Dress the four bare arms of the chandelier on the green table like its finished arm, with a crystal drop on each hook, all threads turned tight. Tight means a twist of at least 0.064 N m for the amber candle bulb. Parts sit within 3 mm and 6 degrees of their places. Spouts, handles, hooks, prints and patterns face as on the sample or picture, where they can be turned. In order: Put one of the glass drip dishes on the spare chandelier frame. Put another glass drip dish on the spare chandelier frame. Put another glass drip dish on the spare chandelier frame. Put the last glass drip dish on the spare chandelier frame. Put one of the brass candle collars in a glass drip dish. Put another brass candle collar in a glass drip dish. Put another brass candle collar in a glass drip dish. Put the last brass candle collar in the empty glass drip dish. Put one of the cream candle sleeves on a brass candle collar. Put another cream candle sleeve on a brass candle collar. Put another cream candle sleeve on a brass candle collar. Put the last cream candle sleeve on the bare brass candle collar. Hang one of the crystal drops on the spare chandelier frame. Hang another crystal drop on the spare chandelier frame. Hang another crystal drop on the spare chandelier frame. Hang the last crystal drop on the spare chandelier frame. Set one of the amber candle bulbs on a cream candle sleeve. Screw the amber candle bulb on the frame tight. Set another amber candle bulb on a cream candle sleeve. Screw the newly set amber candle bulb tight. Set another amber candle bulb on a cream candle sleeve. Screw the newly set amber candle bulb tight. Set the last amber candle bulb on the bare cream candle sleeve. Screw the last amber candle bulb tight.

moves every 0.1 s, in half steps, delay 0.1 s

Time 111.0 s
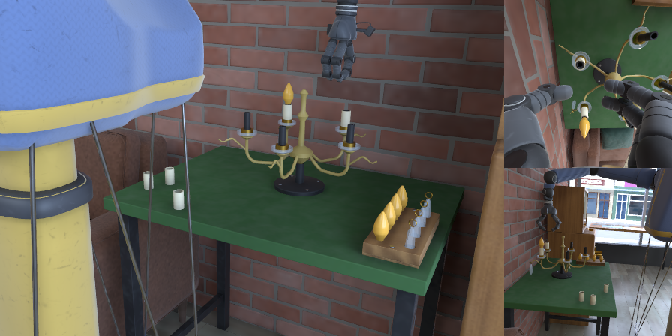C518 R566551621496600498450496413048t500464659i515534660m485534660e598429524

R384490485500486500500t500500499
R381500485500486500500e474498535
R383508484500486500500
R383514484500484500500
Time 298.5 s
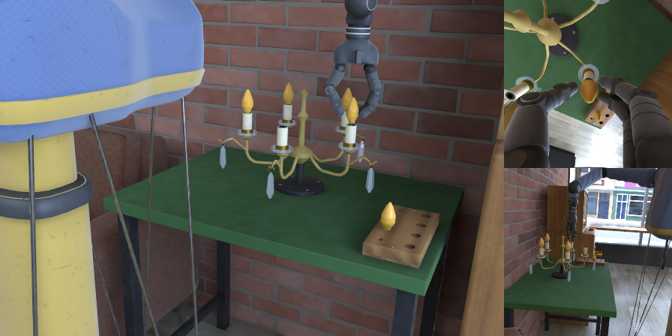C518 R570564577500600500600500496035t500471676i515528678m485529678e614428492

R497498499500510500500i500495500m500494500
R497498499500518500500t500505500i500495500m500494500
R497498499500536500500t500505500i500495500m500498499
R497498499500554500500t500499500i500495500m500499499e505512493
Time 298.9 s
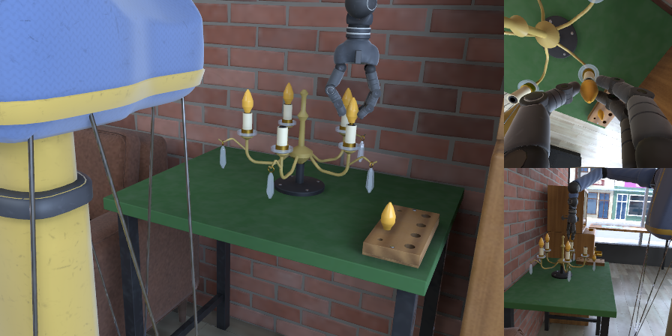C518 R570564577500600500599500488025t500475677i515523678m485523679e614429492

R498498501500574500500t500501500i500499500m500498499
R498498501499590498500t500504499i500498499m500495499
R498498501499596498500t500509497i500496498m500492498e505522497
R497498499500598500500t500510497i500494498m500491498
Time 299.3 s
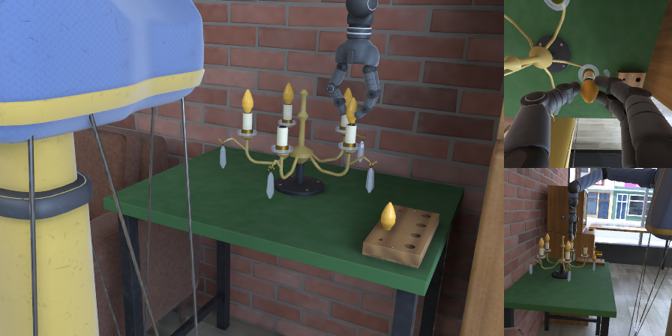C518 R570564577500600500581500441023t500476677i515520678m485523678e615432491

R499498498502598499500e506520490
R499498498499598498500t500509497m500491497
R499498498499598498500
R499498498500598500500e506520490
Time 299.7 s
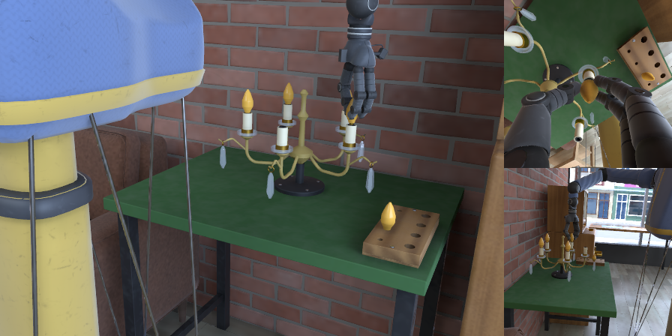C518 R571564577500600500522500403021t500477677i515519678m485522678e616435490

R498498497500598500500
R498498497500598500500
R498498497499598498500e505520493
R496498498499598498500
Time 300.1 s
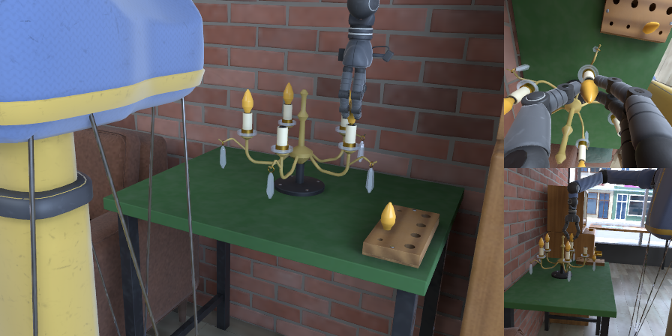C518 R571564577500600500452500412021t500477677i515519678m485522678e617439488

R496498498499598498500e505518493
R496496498500598500500
R496498498500598500500e504516491
R496498498500598500500
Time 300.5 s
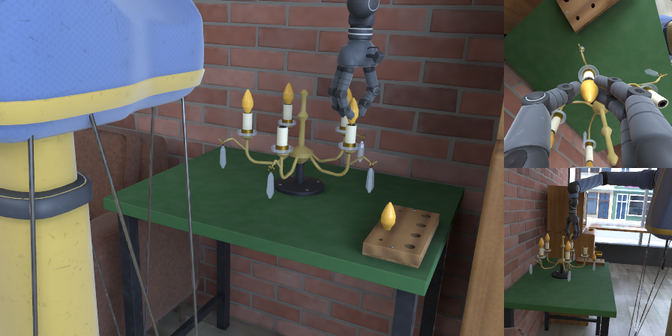C518 R571564576500600500406500465021t500477677i515519678m485522678e618443486

R496496498499598498500
R496498498499598498500e502518496
R495498498500598500500
R495496498500598500500e504514491
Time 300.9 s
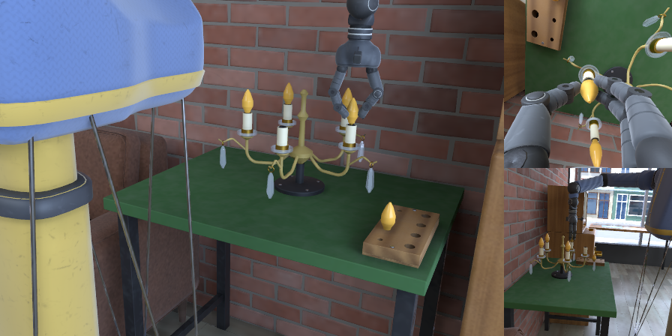C518 R571565576500600500406500535021t500477677i515519678m485522678e618446486

R495498498500598500500
R495498498499598498500e502512499
R496496500499598498500
R494498501500598500500
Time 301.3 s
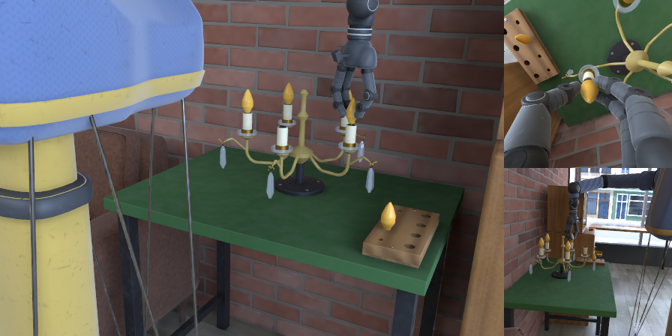C518 R570565576500600500453500588021t500477677i515520678m485522678e619449485

R496498500500598500500e502516495
R496498500500598500500
R496498500499588498500e499498503
R496498500500570500500e497468506
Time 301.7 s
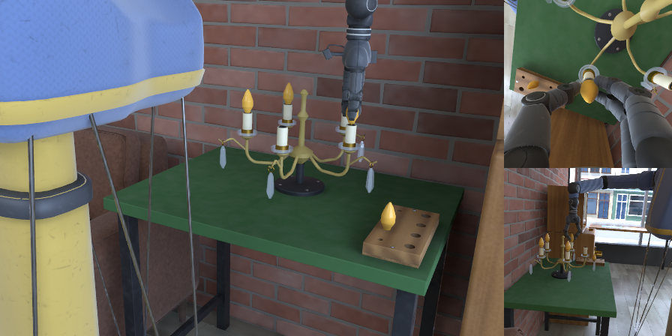C518 R570565576500600500523500597021t500477677i515519678m485522678e619451485

R496496500500546500500e494464510
hold
R497496499500504500500t500508497i500496498m500493498
Ri500495498m500492498
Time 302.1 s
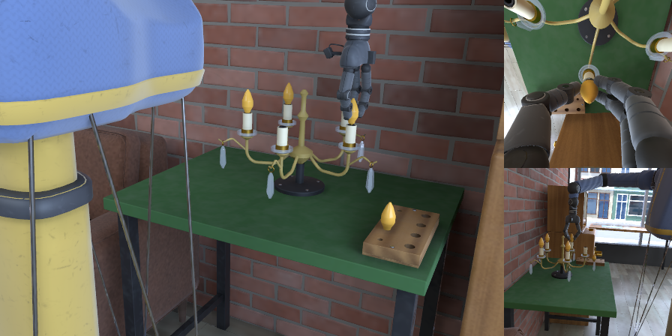C518 R570565576500600500556500583021t500477677i515519678m485522678e618446486

Rt500506498i500497499m500494499
Rt500503499i500498499m500497499
Rt500499500i500500501m500500499
R497498499500492500500t500499500i500502500m500502500
R496498498500480500500t500497500i500503500m500503500
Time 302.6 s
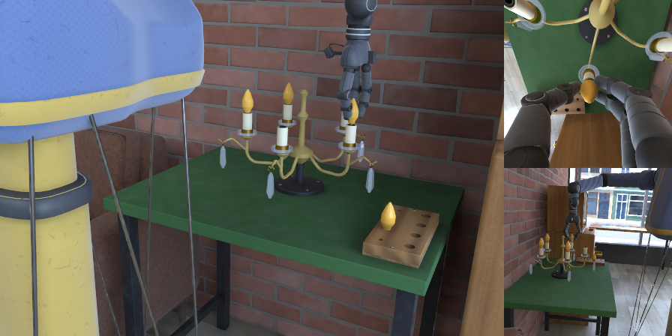C518 R570565576500600500555500583023t500476677i515520678m485523678e618446486

R498498497500460500500t500496500i500504500m500504500
R499496498500438500500t500495500i500507500m500505500e501490497
R499496498500418500500m500503500
R497496499500406500500e498486504
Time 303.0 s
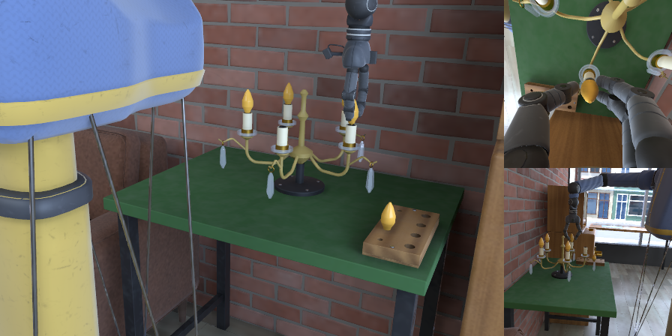C518 R570565576500600500530500595031t500472677i515524678m485527678e618445486

R499498498500402500500
R499496498500400500500e501488497
R499498498500400500500
R499496498500400500500e498484501
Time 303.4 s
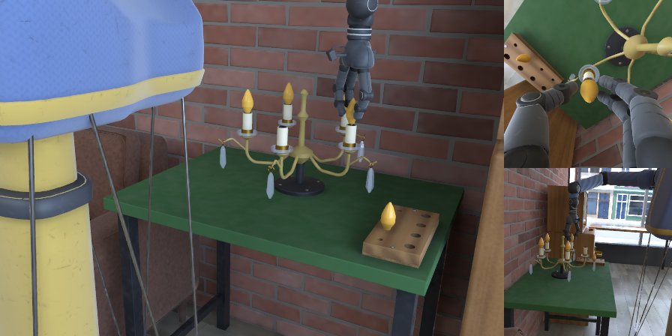C518 R570565576500600500461500592036t500470677i515528678m485528678e618442487

R500496500500400500500
R498496501502400499500e496484505
R498498501502402499500
R499496503500402500500
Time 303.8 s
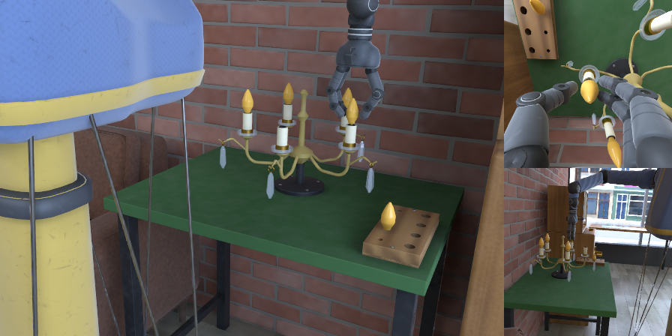C518 R571565576500600500409500542036t500470677i515528678m485528678e617438488

R500498500500400500500e496484505
R498496501500400500500
R497496502500400500500
R497496502500400500500e498486504
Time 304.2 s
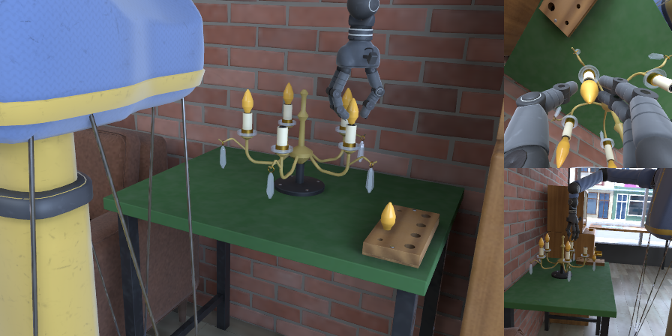C518 R571565576500600500404500471036t500470677i515528678m485528678e616434489

R497498502500400500500
R497496502500400500500e495482507
R497498502500400500500
R497496502500402500500e496482505
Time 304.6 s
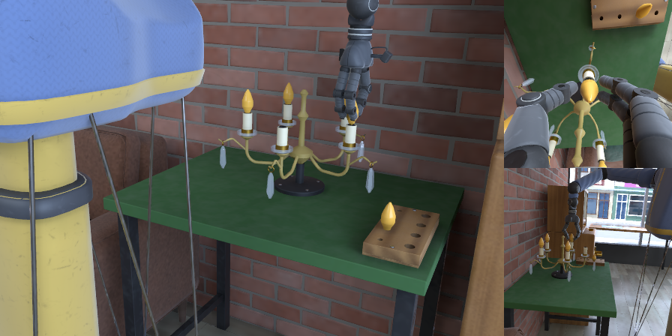C518 R571565577500600500448500415036t500470677i515528678m485528678e615430491

R494498501500402500500
R496496500500400500500e493480508
R493496499501400502500
R493496499501400502500e494482506
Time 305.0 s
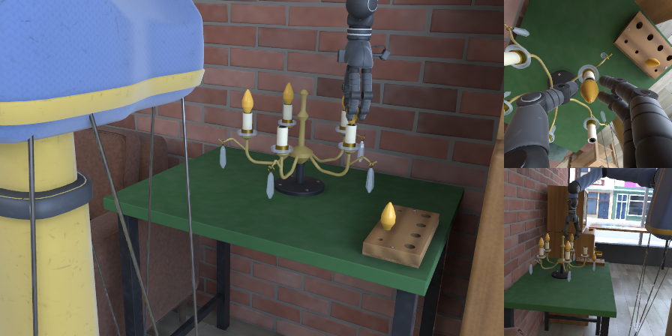C518 R571565577500600500518500402036t500470677i515528678m485528678e613426493

R495498498500400500500
R496496500502400499500e492480509
R495498498500400500500
R495496498500408500500
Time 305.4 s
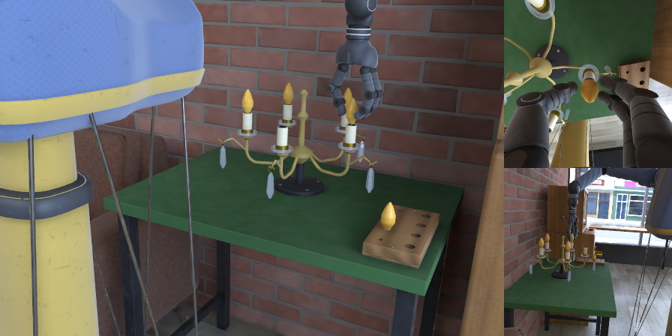C518 R570565577500600500579500439036t500470677i515528678m485528678e611421495

R496498498500426500500e511522487
R496498498500450500500e519540478
R498498497500476500500
R497496499500492500500
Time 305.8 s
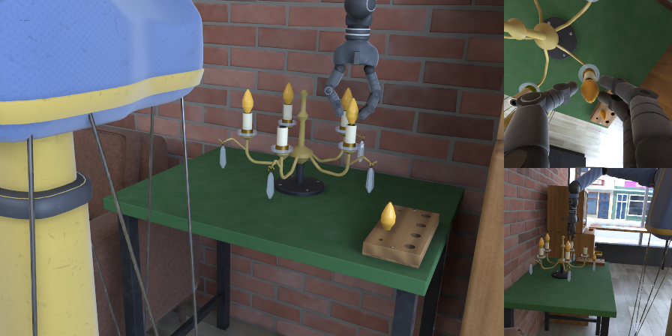C518 R570565577500600500599500489036t500470677i515528678m485528678e612423494

hold
hold
R497496499500504500500t500506500i500495500m500495500e507518492
R498498501500508500500e510528490
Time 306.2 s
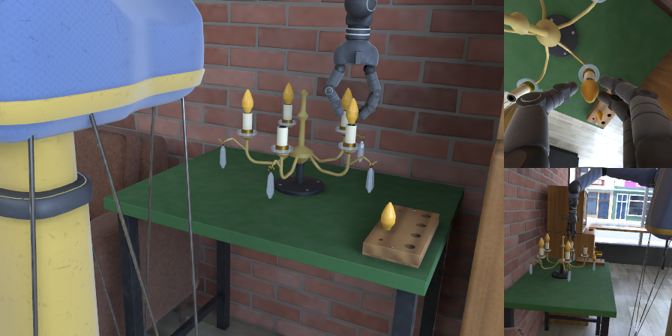C518 R570565577500600500600500493036t500470677i515528678m485528678e612424494

R499498498500512500500i500495500m500495500e510532490
R497498499500518500500t500506500i500495500m500494500
R497498499500534500500t500502500i500495500m500494500
R498496501499554498500t500500499i500495500m500499500
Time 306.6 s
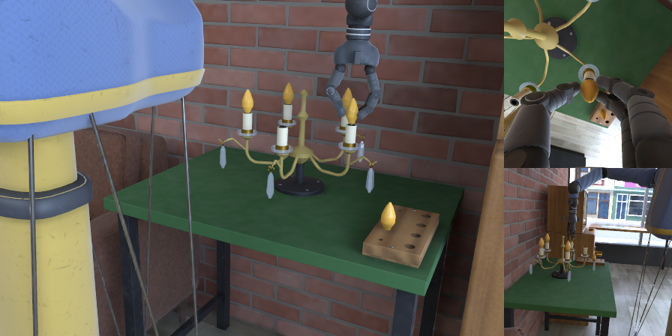C518 R570565577500600500599500484025t500476677i515523678m485523678e614429492

R498498501499576498500t500503499i500499500m500497499
R498498501502592499500t500508498i500498499m500495498
R500498500502600499500t500511497i500495498m500492497
R500498500500602500500i500494497m500491497e505520493
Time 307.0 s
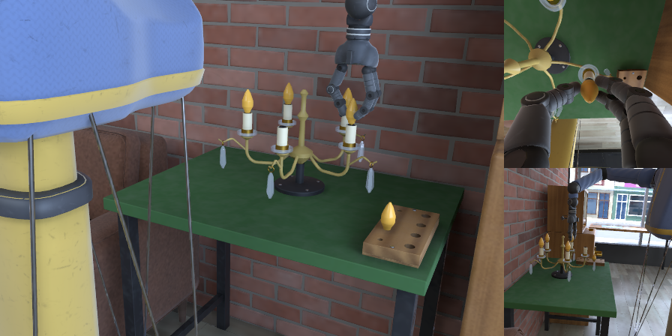C518 R570565577500600500578500437023t500477677i515521679m485523679e615433491

R499498498500600500500
R499498498499596498500e502508499
R499498498499594498500e502504499
R499498498500598500500
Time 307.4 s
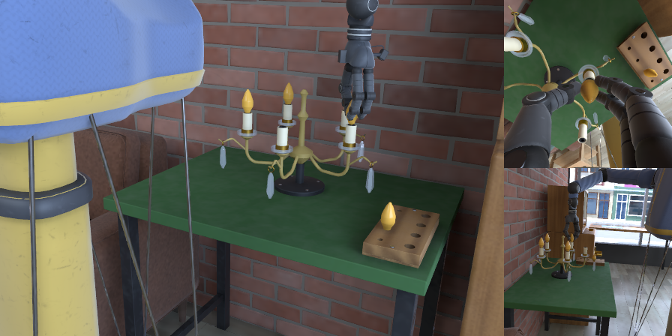C518 R571565577500600500517500401021t500478677i515520678m485522678e616436489

R498496497500600500500e506522490
R498498497500598500500
R498498497500596500500e503516494
R498496497500598500500
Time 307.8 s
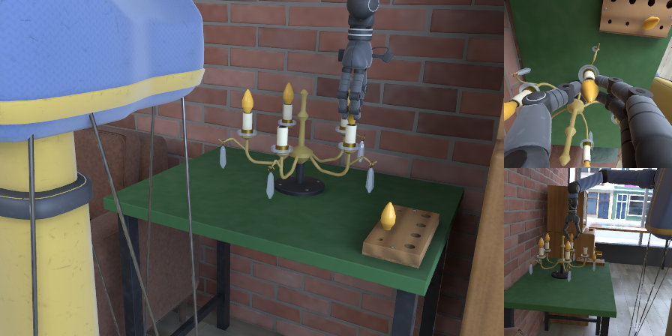C518 R571565577500600500448500415021t500478677i515520677m485522678e617439488

R496498498497598499500
R495498496498596501500e502518496
R495496496500596500500
R495498496500598500500
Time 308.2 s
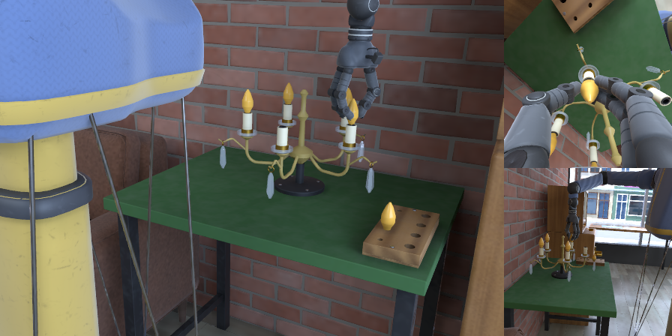C518 R571565576500600500405500470021t500478677i515520677m485522678e618442487

R495498496499598498500e502518496
R495496498499596498500
R495496498500596500500
R495498498500598500500e503516494
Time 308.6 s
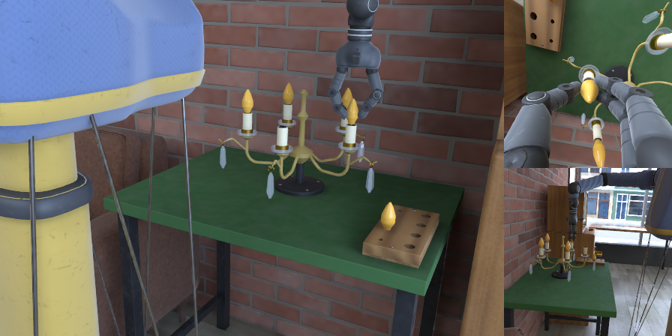C518 R571565576501600500408501539021t500478677i515520677m485522678e618445486

R495498498500598500500
R493496499500596500500
R493496499500596500500e503516494
R494498501500596500500
